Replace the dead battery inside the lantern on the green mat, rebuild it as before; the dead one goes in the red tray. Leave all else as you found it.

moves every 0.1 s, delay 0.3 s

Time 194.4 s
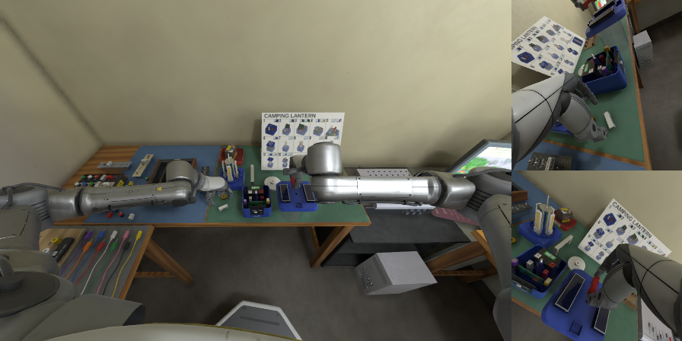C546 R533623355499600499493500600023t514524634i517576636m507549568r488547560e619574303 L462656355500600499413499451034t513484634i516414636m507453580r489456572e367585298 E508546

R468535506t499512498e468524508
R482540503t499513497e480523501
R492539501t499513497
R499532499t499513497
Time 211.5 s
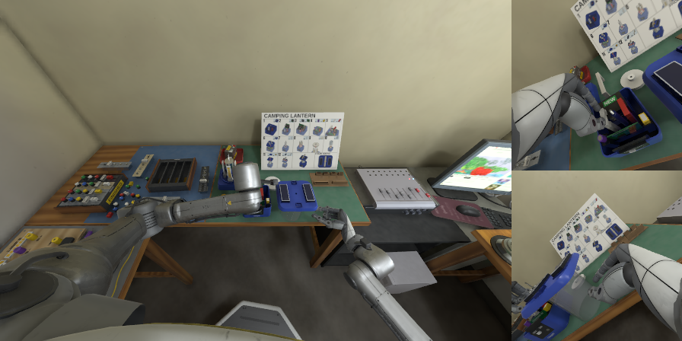C546 R559654340413521545546500589004t516536634i517565636m507547580r489544572e609634210 L492643361499600501512501401000t517462632i518439633m507453579r489457570e413618312 E508546

L499502499t502479493i504521492m500500498r500500498
L499504499t500499500i500499500m499500500r500500499
L500504499t500492498i500506498m500500499r500500499
L500504500t499507503i498491503m500500501r500500501
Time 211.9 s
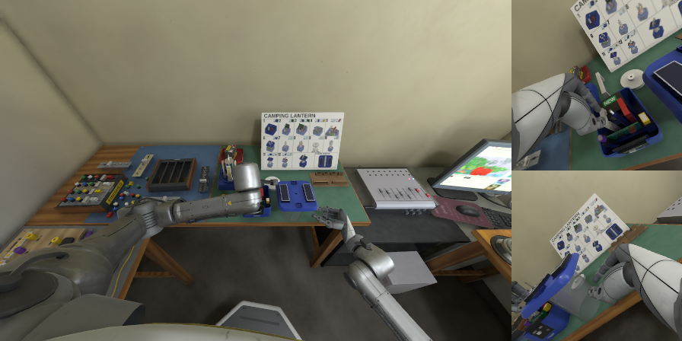C546 R559654340413521545546500589004t516536634i517565636m507547580r489544572e609634210 L492643361499600501512501401003t516464634i517437635m507453580r489456571e413618312 E508546

L500504500i499494502e498499500
L499504499t499506502i499493502e497499500
L498506499t499505501i498494502
L498508499500500500500t499505501i498494502
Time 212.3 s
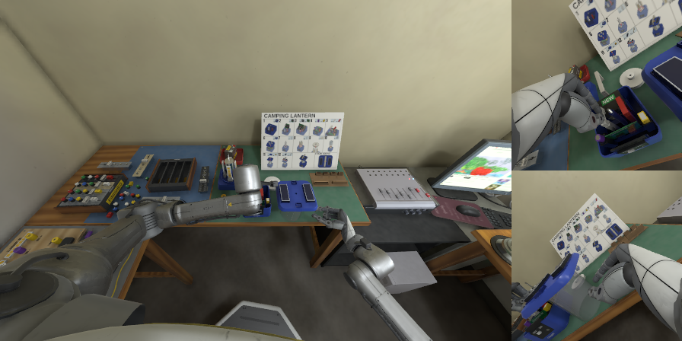C546 R559654340413521545546500589004t516536634i517565636m507547580r489544572e609634210 L492645361499600501512501401000t517459633i518441634m507453580r489457571e413619311 E508546

L498510499t499506501i498493502
L498512499t499506501i499492502
Lt499507501i499491501
R499500501 Li498490502
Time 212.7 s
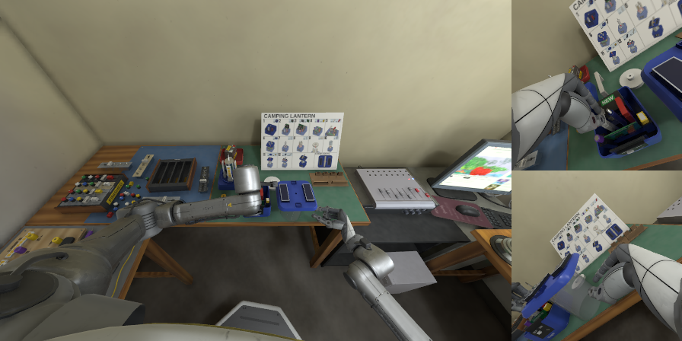C546 R559654340413521545546500589004t516536634i517565636m507547580r489544572e609634210 L493645361500600502511502401000t517461634i517439635m507453580r489456571e413618312 E508546

Lt498508502i498490502
Lt499504501i499495501
L498512499t500495499i501504499m500500498r500500498
L498513499t501487496i502512496m500500496r500500497
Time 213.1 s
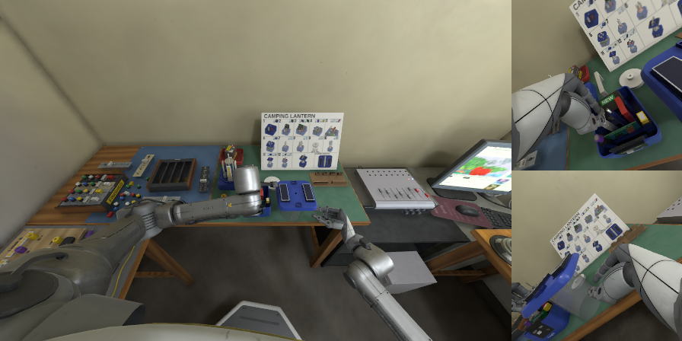C546 R559655340413521545546500589004t516536634i517565636m507547580r489544572e609634211 L493646362500600502511502401000t517461633i517438634m507453580r489456571e413619312 E508546

L498514499t501481493i503518493r500500497
L498515500t501482494i502514494m500500497r500500497
L498516502t499507503i498488504m500500502r500500503
Lt498508504
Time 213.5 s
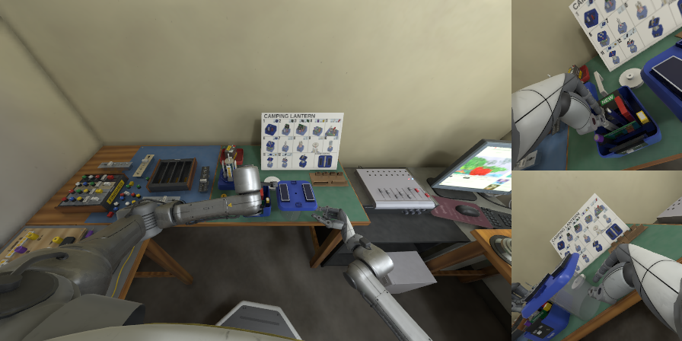C546 R559654341413521545546500589004t516536634i517565636m507547580r489544572e609634211 L493646362500600502511502401000t517459632i519445632m507453577r489456569e413619313 E508546

Lt498510504
Lt498510504i498490503m500500502
Lt498511503i498490503
L499501501500500500500t498511503i498489503
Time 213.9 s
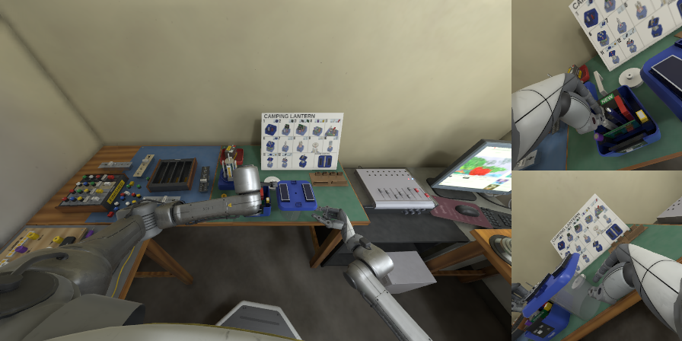C546 R559654341413521545546500589004t516536634i517565636m507547580r489544572e609634212 L493646362500600502511502401000t517459632i518442633m507453578r489457571e413619313 E508546

Lt498512503i498488503
Lt498511503i498488503
Lt499505501
hold
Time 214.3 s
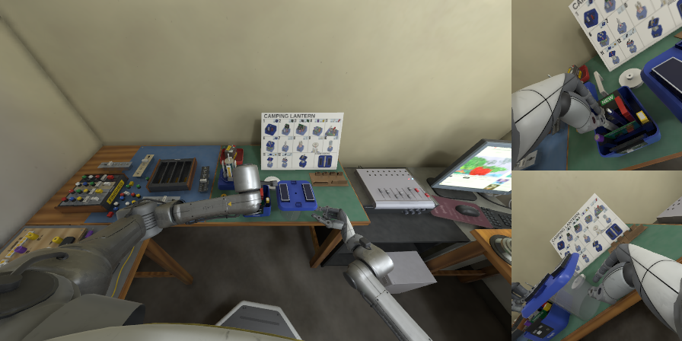C546 R559655340413521545546500589004t516536634i517565636m507547580r489544572e609634211 L493645362500600501511501401005t516465635i517436635m507452580r489456571e413618312 E508546

L499504498t500501499
L498511498t500500499i500498500
L497518497500500501500t500499500i500499500
L496520496t500498500i500500499
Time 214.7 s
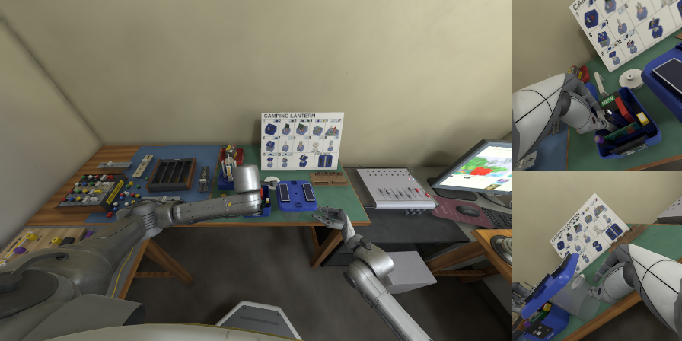C546 R559654340413521545546500589004t516536634i517565636m507547580r489544572e609634210 L493645361500600502511502401011t515469636i516430637m507452580r489456571e413619312 E508546

L497521497t500498500i500502500
R499501502 Lt500499500i500505499
Lt500499500i500506499
Lt500498500i500507499
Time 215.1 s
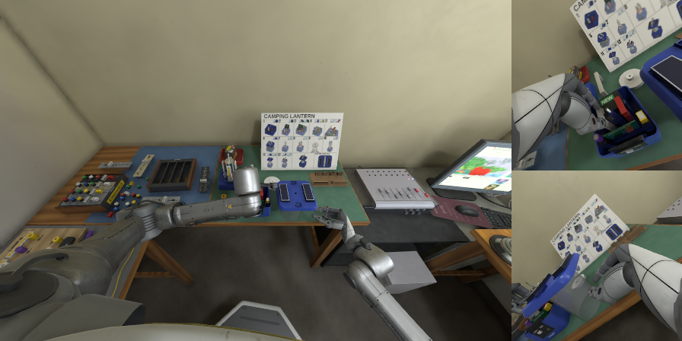C546 R559654340413521545546500589004t516536634i517565636m507547580r489544572e609634211 L493646362500600503511503401010t516467635i516428637m507452580r489456571e412619312 E508546

Lt500497500i500509499
Lt500501500i500505499
L497515498i500506498
L497509498
L497498498e500497502
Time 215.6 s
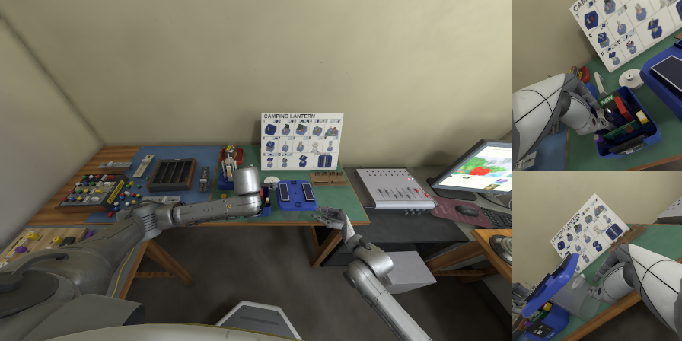C546 R559655341413521545546500589004t516536634i517565636m507547580r489544572e609634212 L493646362500600503511503401011t516468635i516429637m507453580r489456571e413619312 E508546

L497488497i500507498e500494506
L497481497
L499480498i500501500
L500488498i499497501
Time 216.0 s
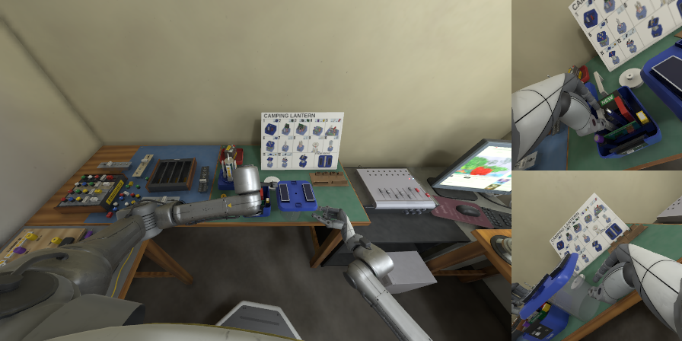C546 R559655340413521545546500589004t516536634i517565636m507547580r489544572e609634210 L492645361499600502511502401011t515468634i516431635m507452580r489456571e413619311 E508546

Li499496501
hold
hold
hold
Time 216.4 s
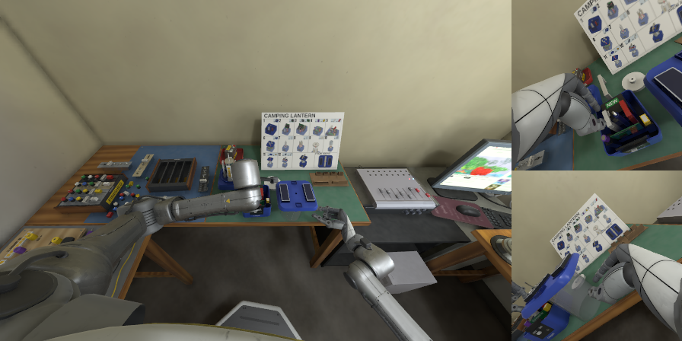C546 R559654340413521545546500589004t516536634i517565636m507547580r489544572e609634210 L492639360500600502511502401009t515468635i517433635m507453580r489456571e413617313 E508546

Lt499503501i500494502m500501504
Lt497515502i501481503m499497521
Lt495530501i504469502m498474545
Lt494535498i507466498m498449547
Lt496527496i507476496m501441529
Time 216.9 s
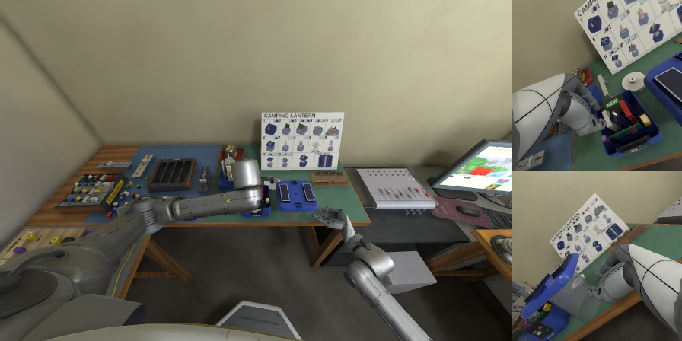C546 R559654340413521545546500589004t516536634i517565636m507547580r489544572e609634210 L492639360499600502511502401010t515468635i516431635m507452580r489456571e413617313 E508546

Li505488497m502463508
Lm502482501
Lt500501500
hold
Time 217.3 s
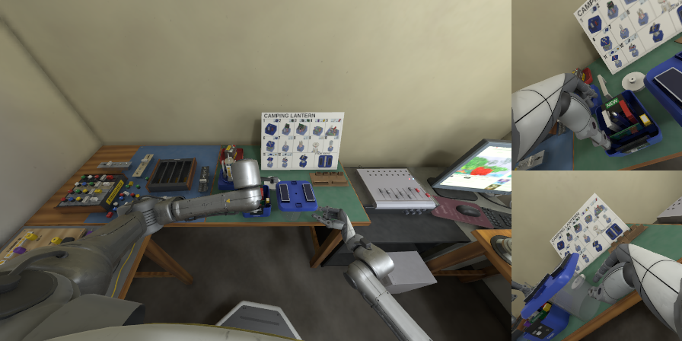C546 R559654340413521545546500589004t516536634i517565636m507547580r489544572e609634210 L492639360499600502511502401089t509505634i523393637m505406635r489456571e413617313 E508546

Li499500500m500504500
Li496500500m498527495
Li494500500m498554475
Li493500499m500553455
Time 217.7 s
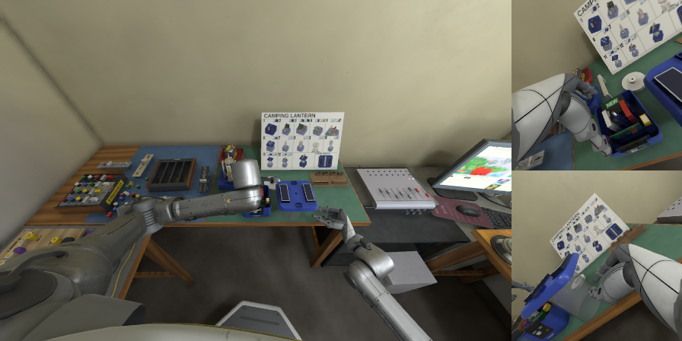C546 R559654340413521545546500589004t516536634i517565636m507547580r489544572e609634210 L492639360499600502511502401104t509510633i525388635m507388636r489456571e413617313 E508546

Lm502533453
Lm502511471
hold
Lm500501497
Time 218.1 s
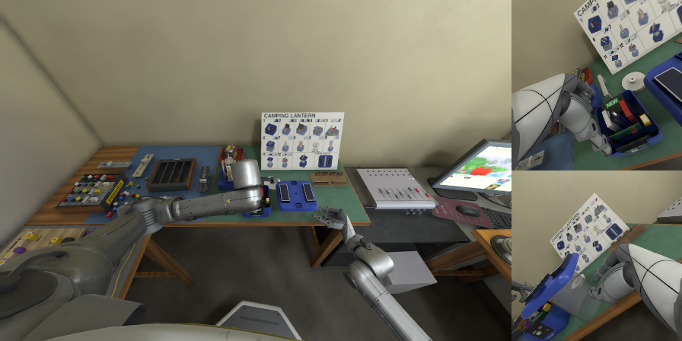C546 R559654340413521545546500589004t516536634i517565636m507547580r489544572e609634210 L492639360499600502511502401078t509510633i519388635m505442610r489456571e413617313 E508546

hold
Lt501497501i500507502
Lt501494501i500510502
Lt502491500i500512501
Lt502490500i500511500
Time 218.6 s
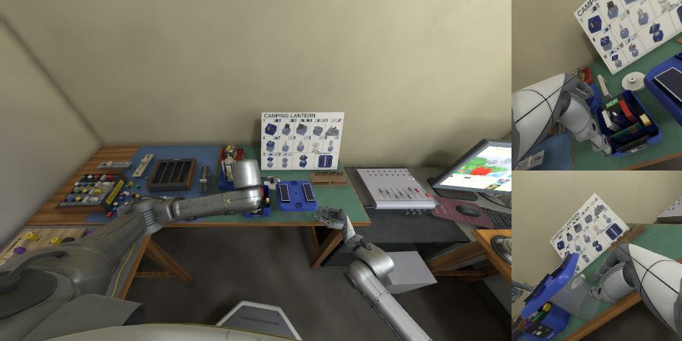C546 R559654340413521545546500589004t516536634i517565636m507547580r489544572e609634210 L492639360499600502511502401073t509510633i517388634m507453581r489456571e413617313 E508546

Lt502491500i500510500
Lt502491500i500510500
Lt502490500i500510500
Lt502490500i500510500
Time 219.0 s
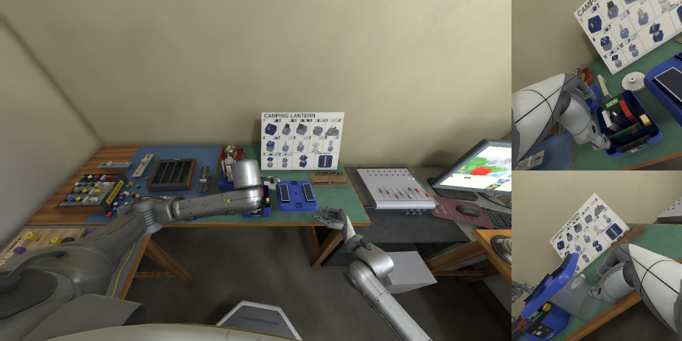C546 R559654340413521545546500589004t516536634i517565636m507547580r489544572e609634210 L492639360499600502511502401056t510500634i517402636m506453581r489456571e413617313 E508546

Lt502490500i500504500
Lt500501500
Lt500497500i500506499m500500499r500500499
Lt500501500i500502500m500499500r500501500
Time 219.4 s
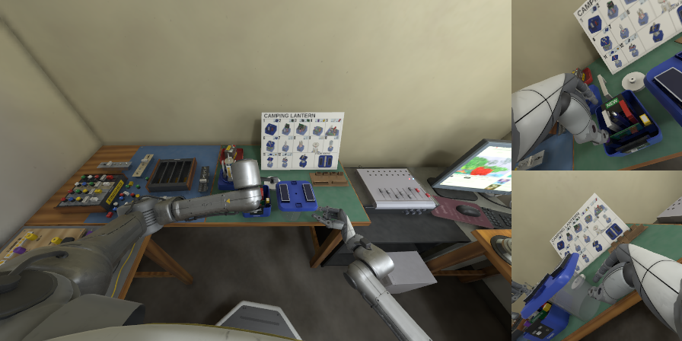C546 R559654340413521545546500589004t516536634i517565636m507547580r489544572e609634210 L492639360499600502511502401038t512488634i517415636m506453581r489456571e413617313 E508546

Lt500497500r500500501
Lt500501500i500499500r500500501
L499500499t500496499i500505499m500500499r500499499
L499507501499502500500t500499500i499500500m500501500r500500499
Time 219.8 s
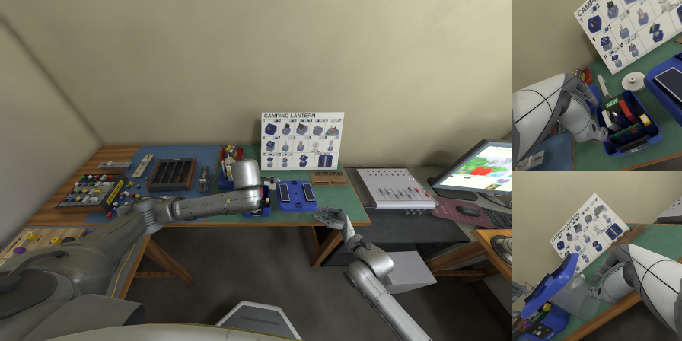C546 R559654340413521545546500589004t516536634i517565636m507547580r489544572e609634210 L492639360499600502511502401032t513484634i517420635m506453580r489457571e413617313 E508546

L499514502499504500500
L499518502499504500500t500499500
L499517501499503499500i500499500
L499514500t500498500
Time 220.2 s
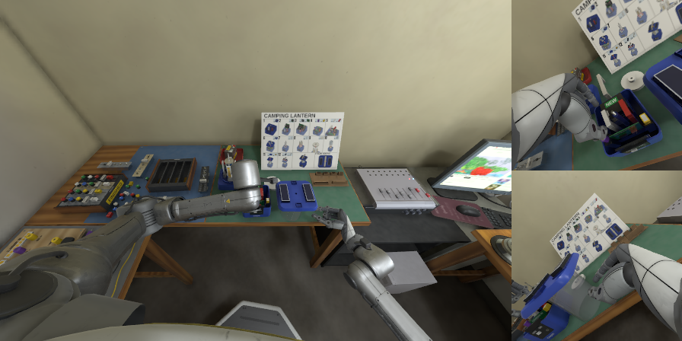C546 R559654340413521545546500589004t516536634i517565636m507547580r489544572e609634210 L492641361499600501509501400030t513482634i516420635m506453580r489456571e413617313 E508546

L499510499
L500506499
hold
hold
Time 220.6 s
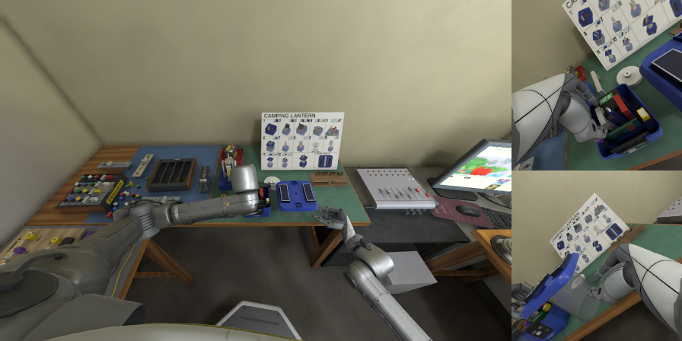C546 R559654340413521545546500589004t516536634i517565636m507547580r489544572e609634210 L492648361500600500506500400029t513481634i516418636m506453580r489457571e411618311 E508546

Lt500499500i500502500
Lt501496500i500505500
Lt501493500i500505500
Lt500498500i500506500
L499500499t500501500i500506500m500499500
Lt500502500i500506500
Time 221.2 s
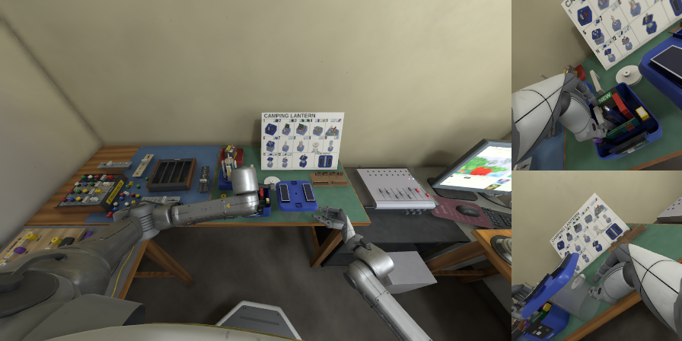C546 R559654340413521545546500589004t516536634i517565636m507547580r489544572e609634210 L492649361500600500506500400027t514480634i516419636m506454580r489457571e411619310 E508546

Lt500498500i500502500
Lt501493499i501506498m500500499
Lt501488498i501510497m500500496r500500497
Lt501487498i502512497
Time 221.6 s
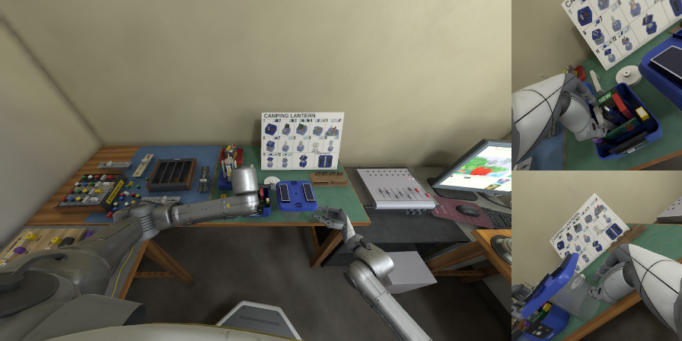C546 R559654340413521545546500589004t516536634i517565636m507547580r489544572e609634210 L492649361500600500506500400025t514480634i516423636m507453580r489457571e411619310 E508546

Lt501488498m500500497r500500497
L499499499t500488498i501511498m500500497r500500497
L499498499t501488498m500500497r500500497
Lt501489498m500500497r500500497
L500497500t501489498m500500497r500499497
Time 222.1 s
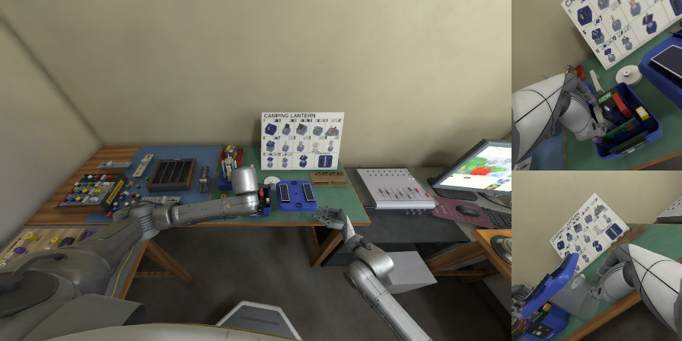C546 R559654340413521545546500589004t516536634i517565636m507547580r489544572e609634210 L492649361500600500506500400022t514478634i517425635m507453576r489457568e411619310 E508546

Lt501489498m500500497r500499497
Lt501488498m500500497r500499497
L499498499t501488498m500499497r500499498
Lt501488498
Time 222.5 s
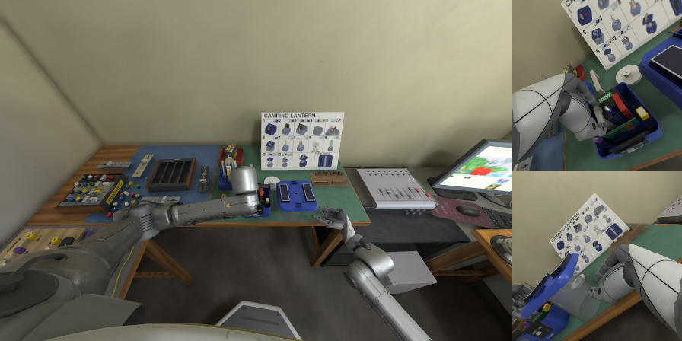C546 R559654340413521545546500589004t516536634i517565636m507547580r489544572e609634210 L492649361500600500506500400022t514477634i516425635m507453573r489456564e411619310 E508546

Lt501488498r500498499
Lt501488498
Lt501488498
Lt501488498
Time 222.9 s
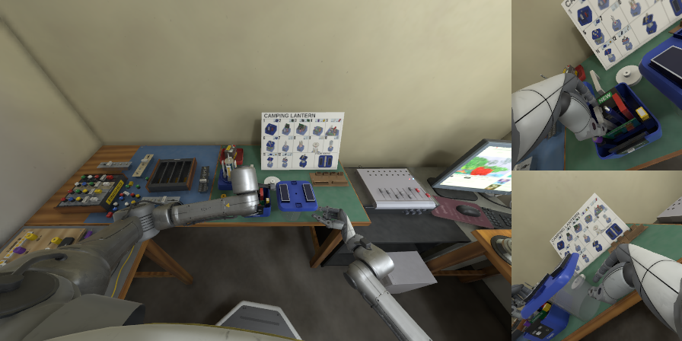C546 R559654340413521545546500589004t516536634i517565636m507547580r489544572e609634210 L492649361500600500506500400023t514478634i516425635m507452568r489454560e411619310 E508546

Lt500491498i501509498
Lt500496499i500503499
Lt500501500i500499500
hold
Lt500501500i500499500
Li500499500
Lt499502500i500497500
Lt499504500i500494500m500501503r500501503
Lm500500506r500501505
Lt500501500m500500506r500501506
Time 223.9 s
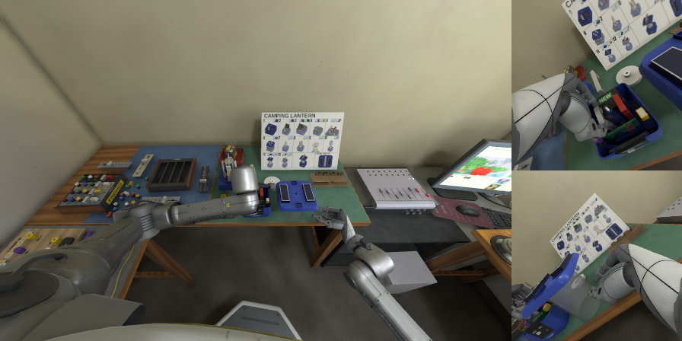C546 R559654340413521545546500589004t516536634i517565636m507547580r489544572e609634210 L492648361500600500506500400026t514480634i516423635m507452568r489453560e411619310 E508546

L499498499t500499500m500500507r500501506
L499493499m500501506r500501505
L500487499r500502504e500493506
L500481499m500500502
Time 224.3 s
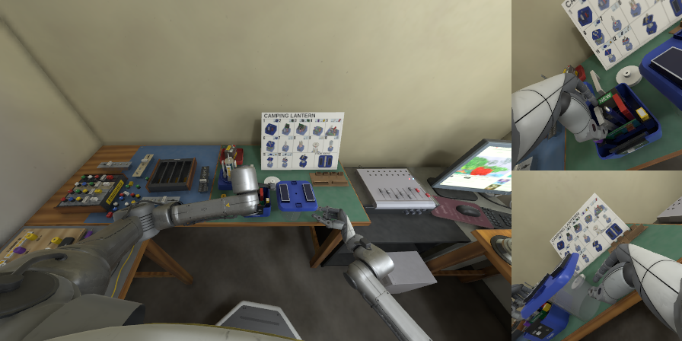C546 R559654340413521545546500589004t516536634i517565636m507547580r489544572e609634210 L492648361500600500506500400032t513483634i516417635m507452573r489454565e411619310 E508546

L500476499m500500501
L499477499
L500481499
L499489499
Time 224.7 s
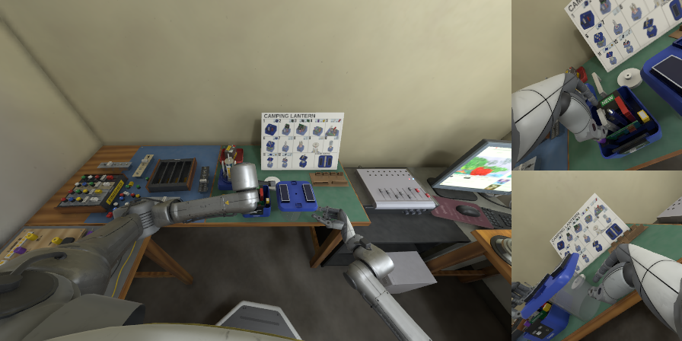C546 R559655340413521545546500589004t516536634i517565636m507547580r489544572e609634210 L492644361500600500506500400031t513482634i516417635m507453579r489457571e411617312 E508546

hold
L499499499
hold
hold
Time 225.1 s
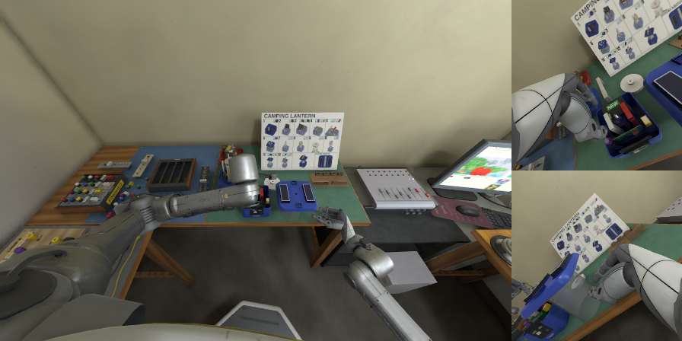C546 R559655340413521545546500589004t516536634i517565636m507547580r489544572e609634210 L492637361500600500506500400031t513482634i516417635m507453580r489457571e412615314 E508546

Lt500502501i501496501m500500504
Lt498510502i503487502m499496522
Lt497520500i505478500m498477543
Lt496524498i507480499m499451548
Lt497518497i507485498m501448530
Lm502461509
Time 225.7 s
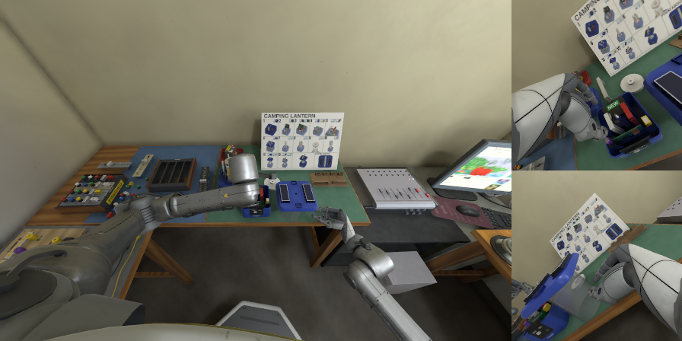C546 R559655340413521545546500589004t516536634i517565636m507547580r489544572e609634210 L492637361500600500506500400037t513485635i517411637m507454588r489457571e412615314 E508546

Lm501478500
Lm501489500
hold
L499499500500501500500t501495501i500502501m500505501
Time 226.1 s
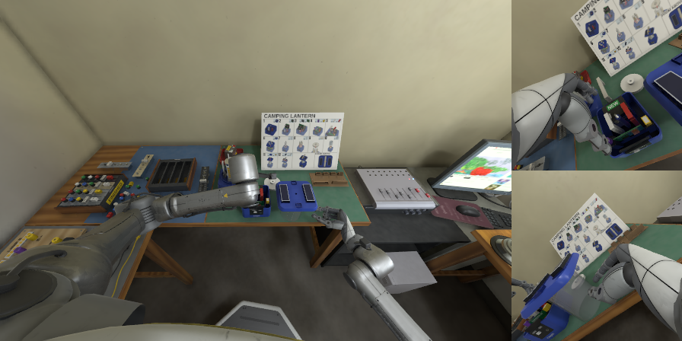C546 R559655340413521545546500589004t516536634i517565636m507547580r489544572e609634210 L492637361500600500506500400096t509509633i525389635m506403635r489457571e412615314 E508546

L498498502500503500500t501491501i500505500m500509500
L496497504501506500500t502489501i500508500m500511500
L494496507501510500500t502491500i500509500m500504500
L492494509500514500500t501497500i500504500m500505500
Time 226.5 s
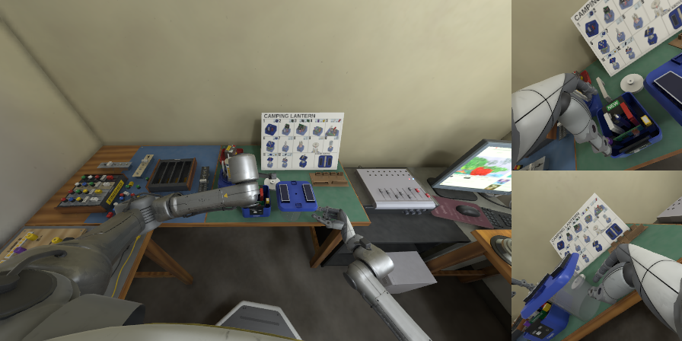C546 R559655340413521545546500589004t516536634i517565636m507547580r489544572e609634210 L492637361500600500505500400104t509509633i526388635m507389635r489457571e412615315 E508546

L489493513500517500500t500497500i500505500m500504500
L487492516500521500500t500497500i500501500m500502500e470477503
L486491518500524500500t500492500i500503500m500502500r500500498e468473503
L485490520500526499500t500499500m500501500r500500501
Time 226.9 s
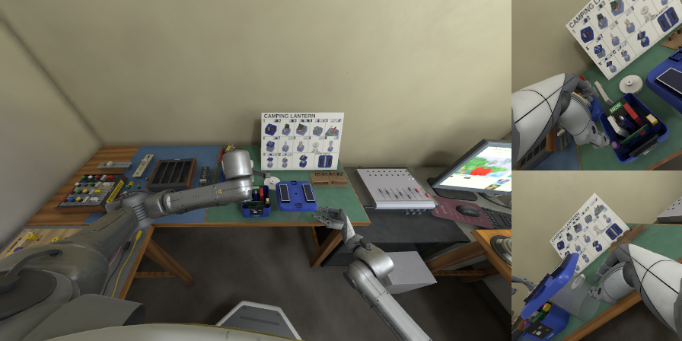C546 R559655340413521545546500589004t516536634i517565636m507547580r489544572e609634210 L490635364499600500492500400082t511497634i525399636m507399635r489457571e407611315 E508546

L485490521500527499500t500502500r500500501
L484490521500527499500
L485490521500527499500
L485489521500527499500
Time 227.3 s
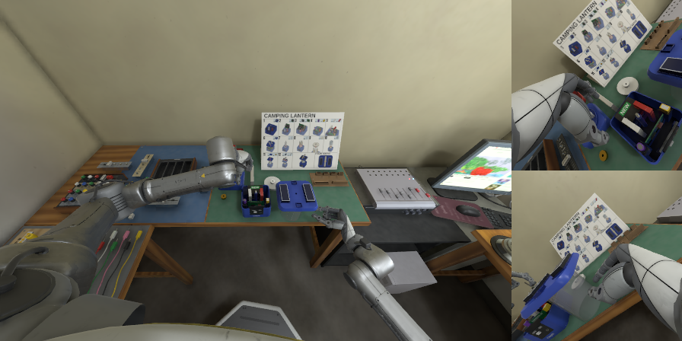C546 R559654340413521545546500589004t516536634i517565636m507547580r489544572e609634210 L485632372499600500459500409074t512492634i525402636m507402635r489457570e395601316 E508546

L485489522500528500500
L484489521500528500500
L484489521499527499500
L485489521500526499500
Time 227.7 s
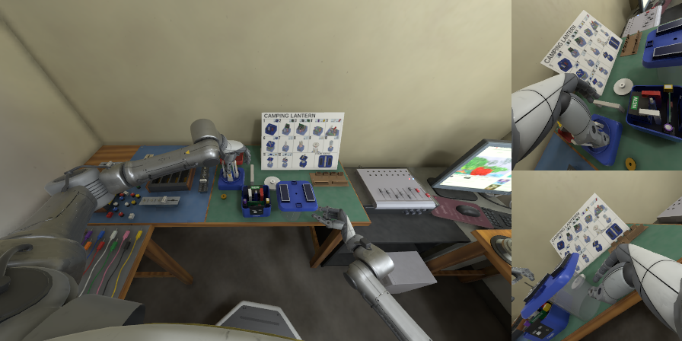C546 R559654340413521545546500589004t516536634i517565636m507547580r489544572e609634210 L479628381499600500427500432077t511495634i525402636m507402635r489457571e386588317 E508546

L487490519500525500500
L489491516500522500500
L491492513500519500500
L492494510500515500500
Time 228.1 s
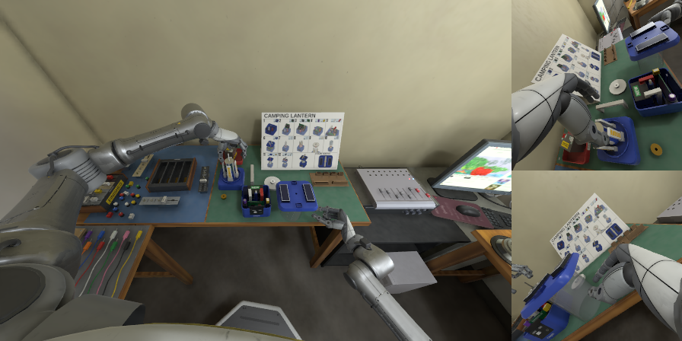C546 R559654340413521545546500589004t516536634i517565636m507547580r489544572e609634209 L473624390500600500406500465077t511495634i525402636m507402635r489457571e386577322 E508546

L494495508500511501500
L496497505500507501500
L498498502500504500500
hold
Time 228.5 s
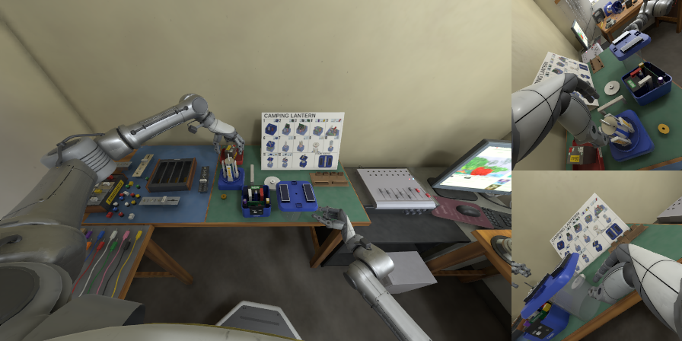C546 R559654339413521545546500589004t516536634i517565636m507547580r489544572e609634209 L468621396500600500400500492077t511495634i525402636m507402635r489457571e392574327 E508546

hold
L500500498
L500506498
L500513498500501500500
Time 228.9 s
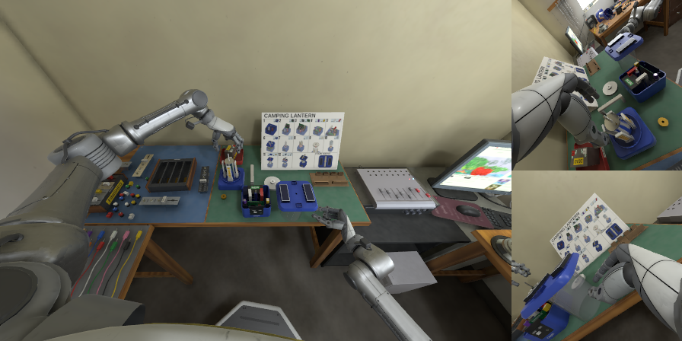C546 R559654339413521545546500589004t516536634i517565636m507547580r489544572e609634209 L467621398500600500400500500077t511495634i525402636m507402635r489457571e394573328 E508546

L500519499
L500522499
L500520499
L500516498
